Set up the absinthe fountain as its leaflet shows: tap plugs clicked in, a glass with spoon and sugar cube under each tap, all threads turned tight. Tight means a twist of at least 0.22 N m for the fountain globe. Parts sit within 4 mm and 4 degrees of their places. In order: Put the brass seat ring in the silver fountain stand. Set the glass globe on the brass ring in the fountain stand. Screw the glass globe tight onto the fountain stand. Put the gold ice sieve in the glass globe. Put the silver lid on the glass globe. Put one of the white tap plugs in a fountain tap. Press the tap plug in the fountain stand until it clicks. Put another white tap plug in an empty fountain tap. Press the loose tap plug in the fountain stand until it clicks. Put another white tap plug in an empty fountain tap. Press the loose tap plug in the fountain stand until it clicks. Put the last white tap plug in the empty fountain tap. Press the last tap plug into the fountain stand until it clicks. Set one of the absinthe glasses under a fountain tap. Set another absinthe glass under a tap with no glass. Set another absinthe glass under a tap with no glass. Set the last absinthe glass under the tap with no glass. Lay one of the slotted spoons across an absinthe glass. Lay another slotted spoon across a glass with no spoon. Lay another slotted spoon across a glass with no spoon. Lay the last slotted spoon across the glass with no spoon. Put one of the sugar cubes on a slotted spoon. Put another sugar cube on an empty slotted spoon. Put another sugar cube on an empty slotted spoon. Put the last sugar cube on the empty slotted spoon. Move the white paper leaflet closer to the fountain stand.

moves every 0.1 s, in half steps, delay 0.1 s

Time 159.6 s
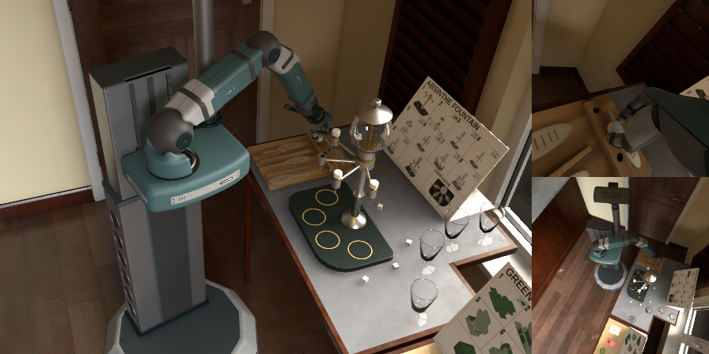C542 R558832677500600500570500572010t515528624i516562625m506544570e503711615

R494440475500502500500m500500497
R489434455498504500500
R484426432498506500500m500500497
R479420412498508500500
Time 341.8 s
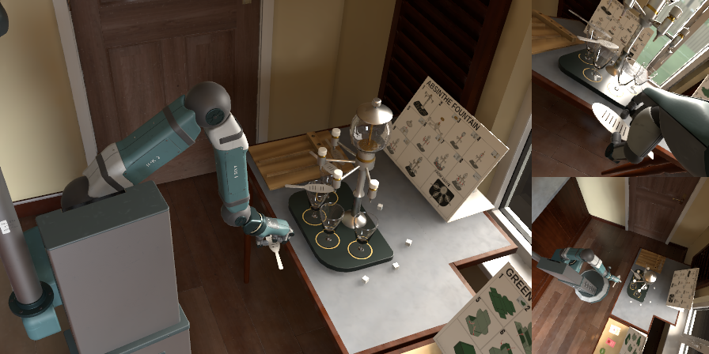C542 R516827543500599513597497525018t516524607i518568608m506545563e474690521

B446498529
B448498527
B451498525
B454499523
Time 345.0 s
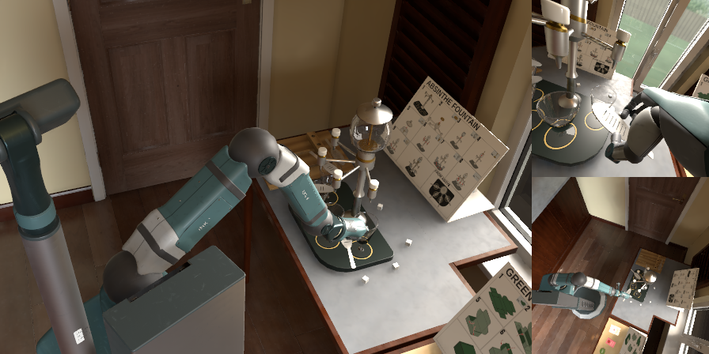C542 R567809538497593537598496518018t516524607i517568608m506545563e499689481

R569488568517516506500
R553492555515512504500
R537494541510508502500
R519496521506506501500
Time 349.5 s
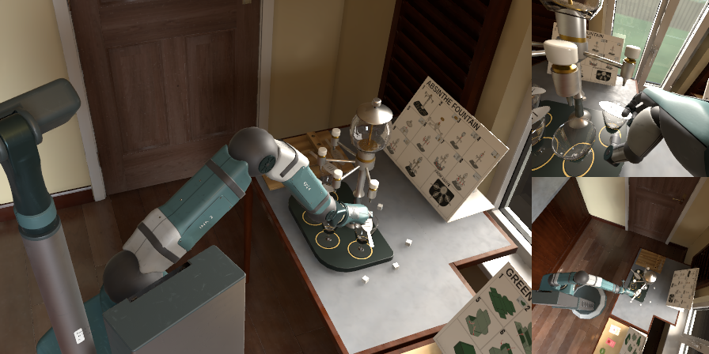C542 R564807549495588547599499512023t516520607i516573608m506544574e499692486

R375524478494484501500
R374526481494482501500
R372526481494480501500
R370526485494478501500
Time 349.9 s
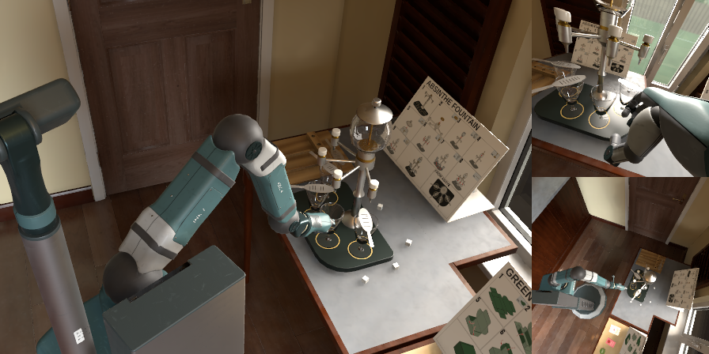C542 R537812543490590542597499524023t516520607i516573608m506544574e491685487

R369526489494476501500
R369524491494474501500
R370522493494472499500
R368520500494468499500
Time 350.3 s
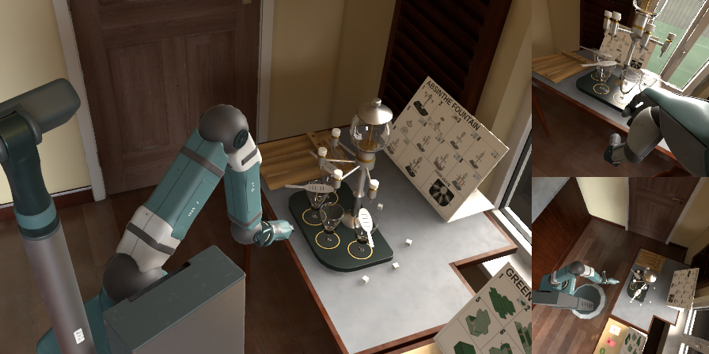C542 R510817539484592536591500541023t516520607i516573608m506544574e484683492

R367518504494466499500
R366514508494464499500
R364510510493460497500
R365508514493456497500
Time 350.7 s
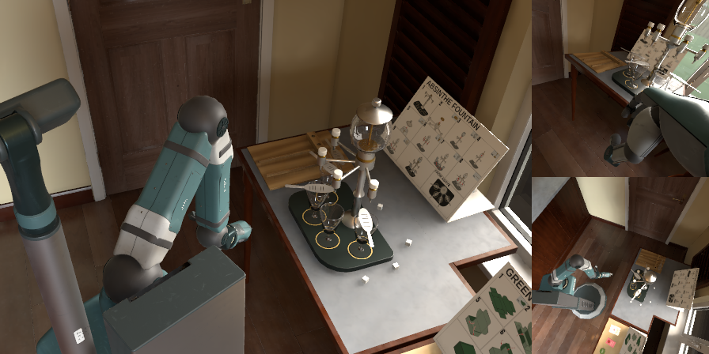C542 R482821538478594526578501563023t516520607i516573608m506544574e473684500

R363506515495454495500
R363504515495454495500
R360504513495454497500
R358504511497452494500
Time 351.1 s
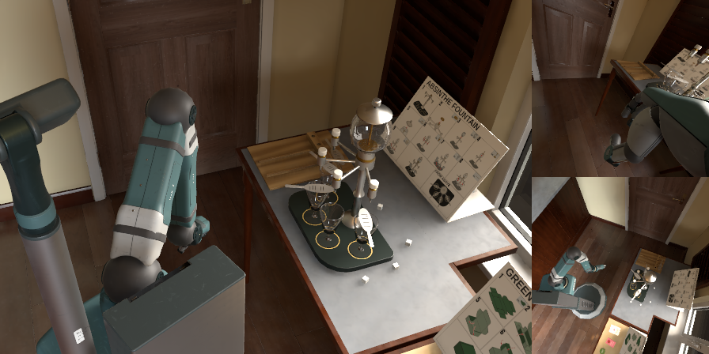C542 R454822540476596514552501585023t516520607i516573608m506544574e457684506

R359506507497452494500
R359506503497452494500
R356508498499452494500
R357510493499452494500
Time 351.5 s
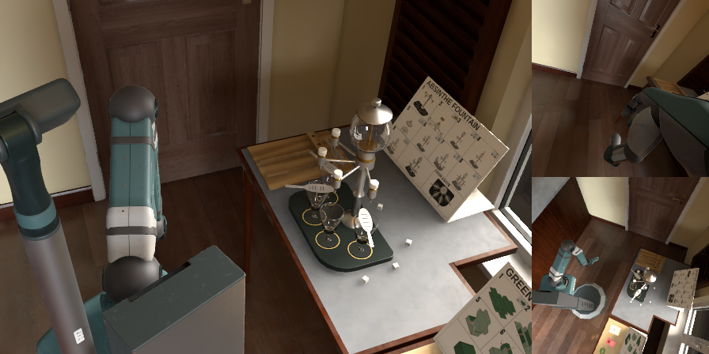C542 R425823539478597503519501598023t516520607i516573608m506544574e437684507

R357510489501454496500
R358512481501454496500
R359516477501454494500
R360518473501456496500
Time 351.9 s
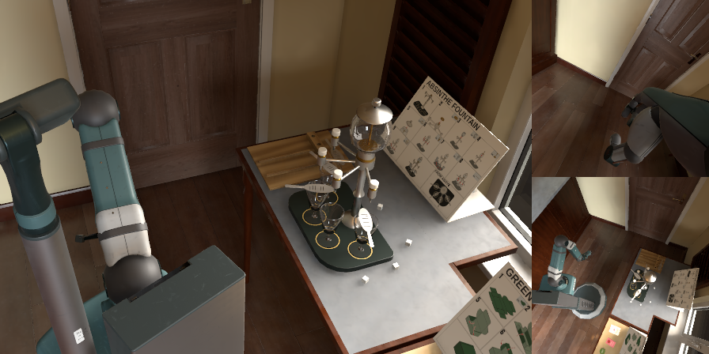C542 R396826536483598497484500599023t516520607i516573608m506544574e418686505

R362518468501458496500
R363520464501460496500
R365520462502462498500
R377520460504464497500
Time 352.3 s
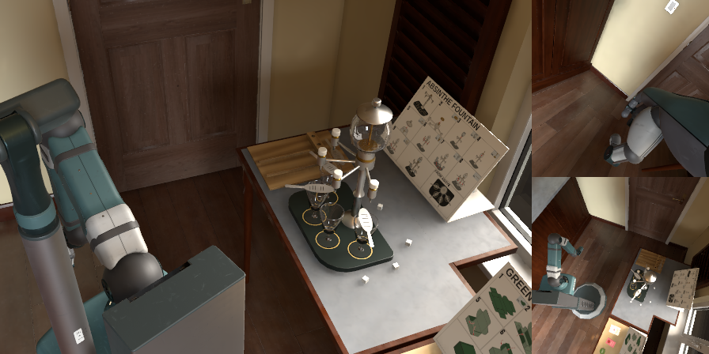C542 R368830529489599493454501589023t516520607i516573608m506544574e401690499

R391520462504468497500
R412516469502476498500
R434512476500484500500
R461506486500492502500
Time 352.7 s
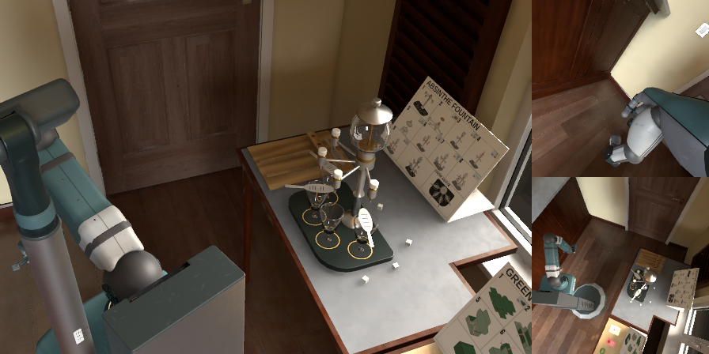C542 R348834522493599493437501577023t516520607i516573608m506544574e388695492

hold
hold
R500500498500500500500
R498500498 B500500499
B502500496
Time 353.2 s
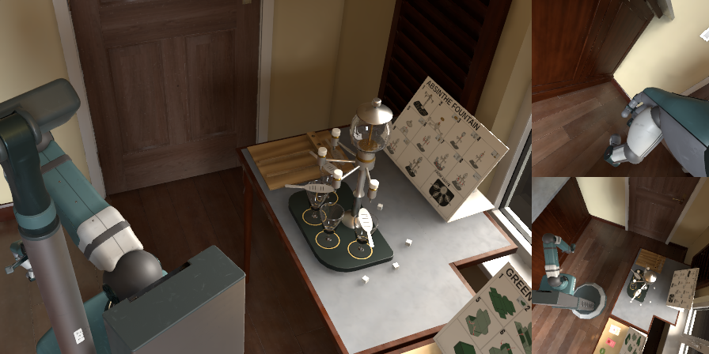C542 R345834520492599493435500576023t516520607i516573608m506544574e386697491

B506500491
B511500484
B516500478
R500500502 B521499472
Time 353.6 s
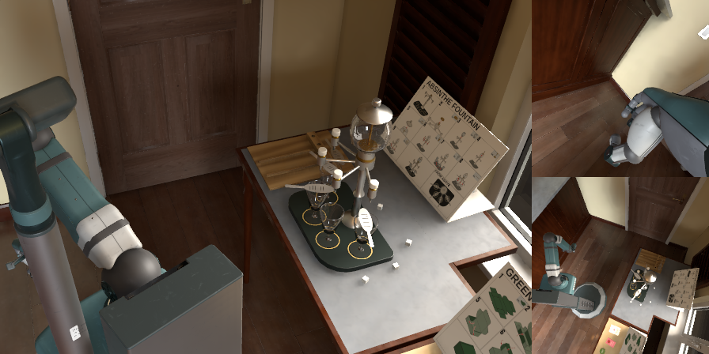C542 R346834525492599494437500578023t516520607i516573608m506544574e386697494

B525499465
B529499460
B533499456
B537498450
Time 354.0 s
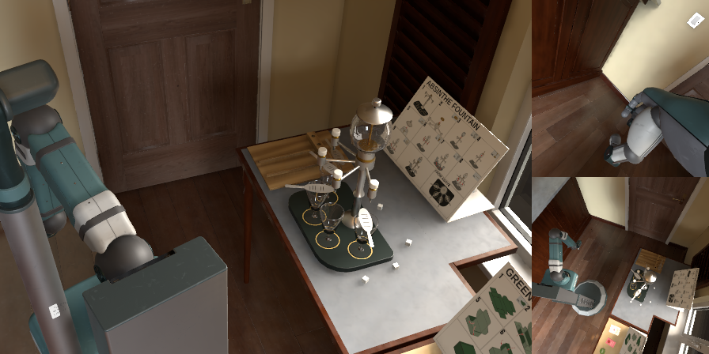C542 R349834544491599494445500584023t516520607i516573608m506544574e386696509

R502502502 B540498443
B543498440
B547497436
B550497431
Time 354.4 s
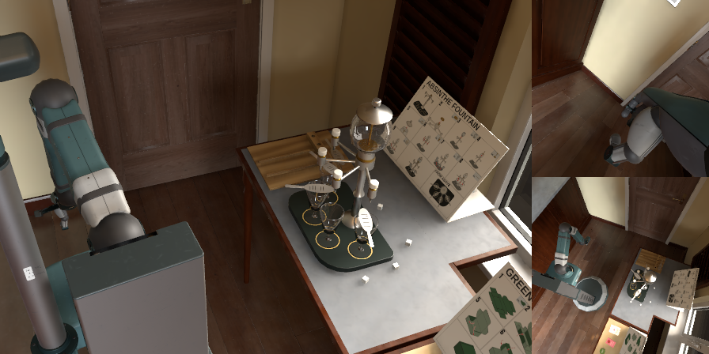C542 R359834573491599496460500592023t516520607i516573608m506544574e390697533

B552496428
B554496425
B557496423
B558496421
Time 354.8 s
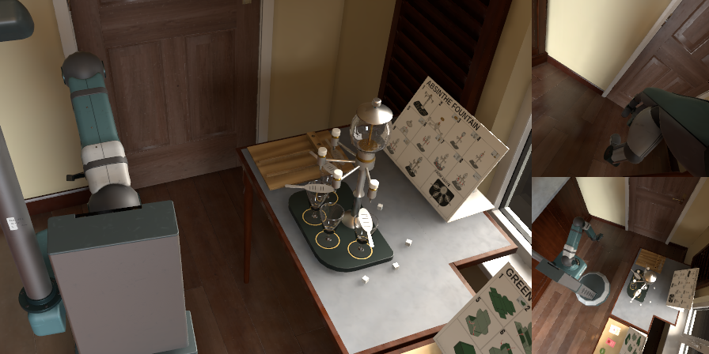C542 R380834608490599498481500598023t516520607i516573608m506544574e401697562

R502500502 B559495418
B560495417
B561495418
B560495418
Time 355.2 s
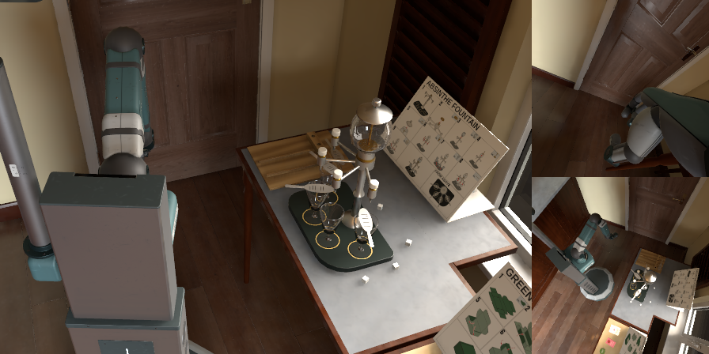C542 R412834642490599501507500600023t516520607i516573608m506544574e421696592

B559495418
B560495418
B559495419
B557495422
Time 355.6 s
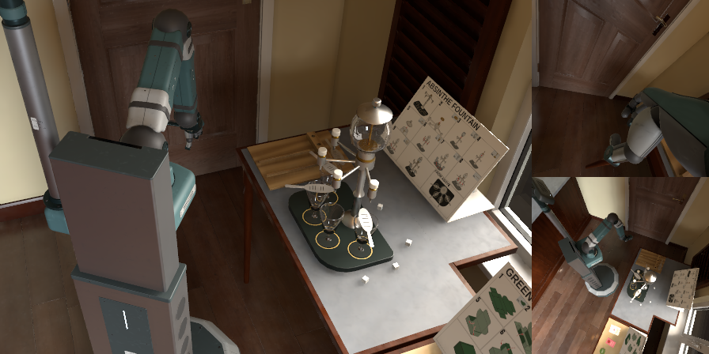C542 R452834667490599503532500595023t516520607i516573608m506544574e448696617

B555495425
B554495427
B552496430
B549496435
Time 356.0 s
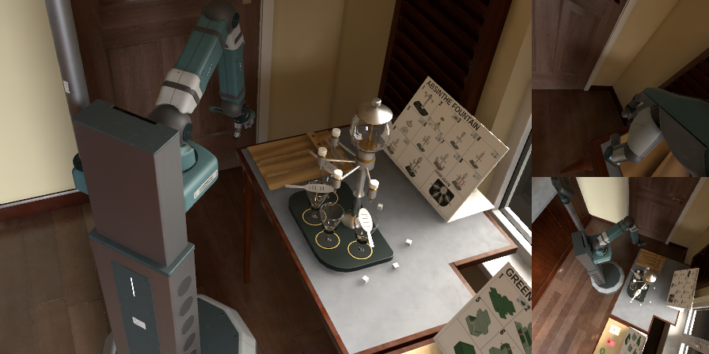C542 R495834680491599505554500584023t516520607i516573608m506544574e479696633

B546496438
B542497443
R500500500 B539497449
B535497454
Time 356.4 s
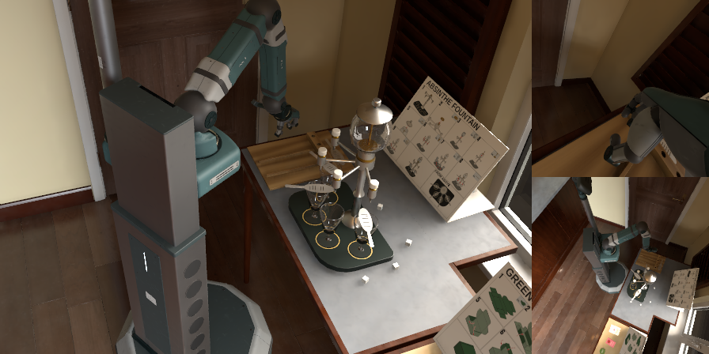C542 R532834683493599507569500572023t516520607i516573608m506544574e506696640

B532498460
B528498468
R498500500 B523499473
B518499479
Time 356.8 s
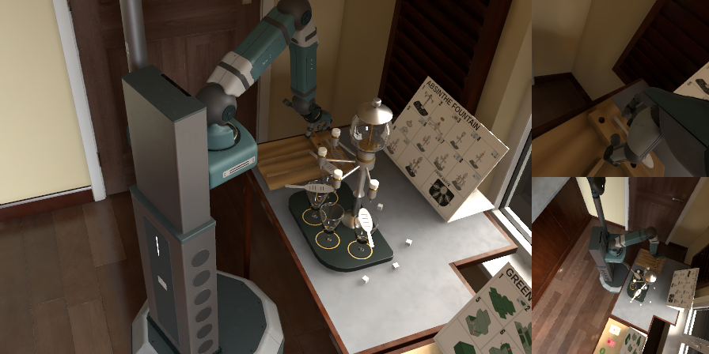C542 R558834681494599508579500561023t516520607i516573608m506544574e526697642

B514499483
R498498500 B510499488
B506499494
hold
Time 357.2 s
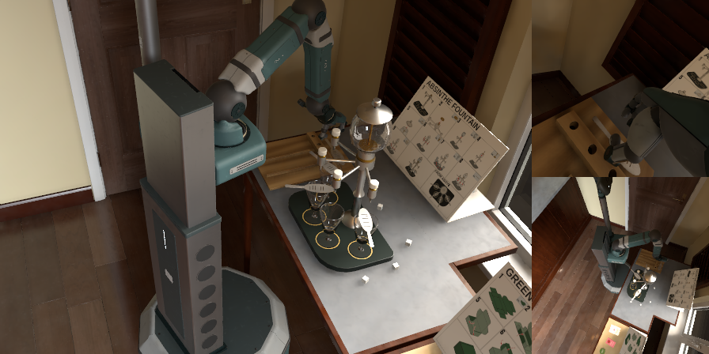C542 R568834680494599509582500557023t516520607i516573608m506544574e535697642

hold
hold
hold
hold
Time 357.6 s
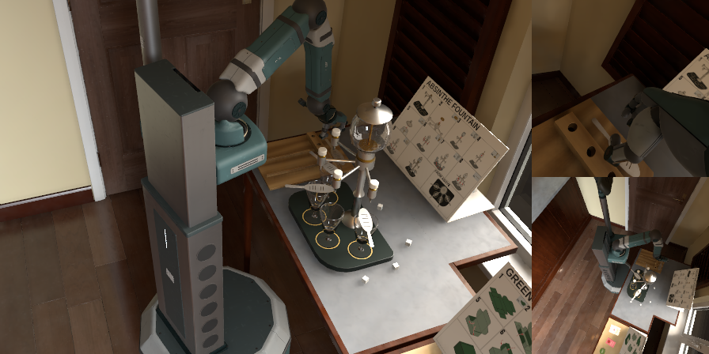C542 R568834680494599509582500557023t516520607i516573608m506544574e535696642

hold
hold
hold
hold
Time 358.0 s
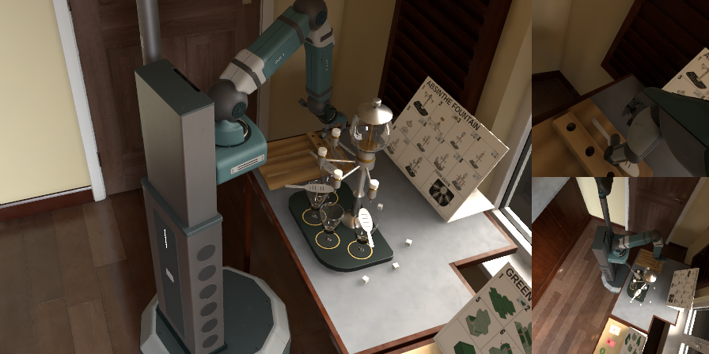C542 R569834680494599509582500557023t516520607i516573608m506544574e535696642

R507500493500502500500t500498500i500502500 B500500500
R514500488
R513500490500502500500t500498500i500502500
hold
